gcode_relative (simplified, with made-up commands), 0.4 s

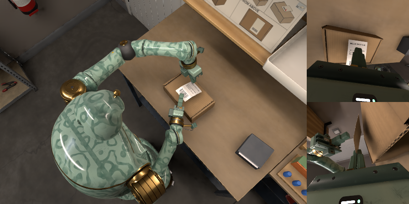R 448 -1 119, 78 62 -5, -7 1 -100, 0. L 540 15 149, -1 -26 -97, -6 -96 26, 0. Base. Camera 161 -331 1225, 14 34 -93, 76 -64 -12

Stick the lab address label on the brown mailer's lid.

T1 G91 G1 X-0.3 Y1.5 Z-16.0 A0.3 B4.9 C0.0 S0.0
T2 G91 G1 X-1.1 Y-6.0 Z-22.1 A0.0 B0.0 C0.0 S0.3
